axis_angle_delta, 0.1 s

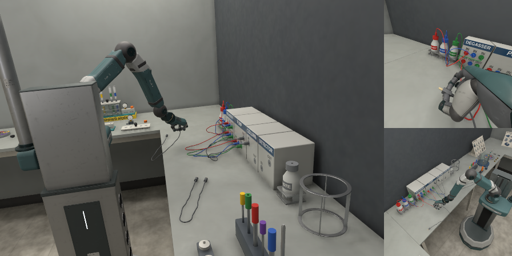R 442 -451 91, 50 3 -86, 6 -100 0, 2, tips 19 34 106, 20 58 107, 7 45 62. Base. Camera -1095 -322 588, 95 -13 -30, -16 -98 -8

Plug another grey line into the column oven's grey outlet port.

position: 0.1 0.0 -0.1; rotation: -0.17 0.93 -0.33 0.2; gripper: 0.0; thumb: 0.2 1.0 -0.6; index: 0.1 -0.9 -0.4; middle: 0.0 0.0 0.0
base: -2.4 0.0 0.1
